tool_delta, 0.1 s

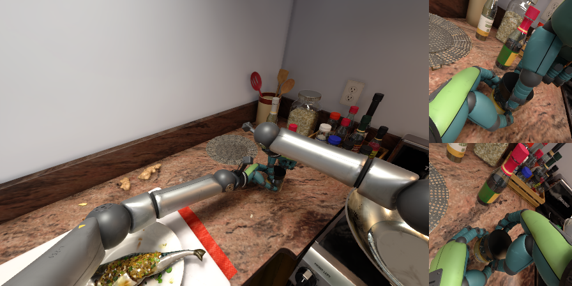R 224 474 518, 0 100 0, 83 0 55, 53, tips 4 12 123, 26 78 125, 8 81 126, -10 42 56, -22 42 51. L 220 524 517, 87 47 -13, -14 -1 -99, 54, tips 14 -11 125, 24 -79 126, 6 -80 126, -10 -43 55, -22 -42 50. Camera 1470, 0 56 83, 100 0 0

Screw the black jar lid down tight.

R499501499500499537484t519546486i496480495m498477493r499502499l500500500 L499498499501500500484t505451484i498527493m500527491r500501500l501500500
